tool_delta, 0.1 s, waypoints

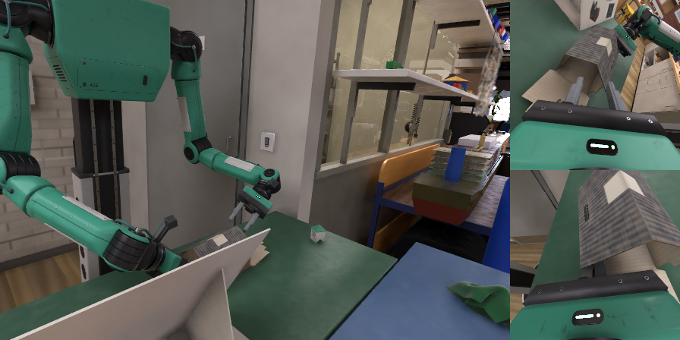R -159 453 701, 45 57 68, 83 2 -56, 1. L -26 384 837, -48 48 -73, -84 -48 24, 45. Base. Camera 488, 2 24 97, 100 -7 0

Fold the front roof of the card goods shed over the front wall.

R498499501500499500499 L497494487509489512506 B501499500
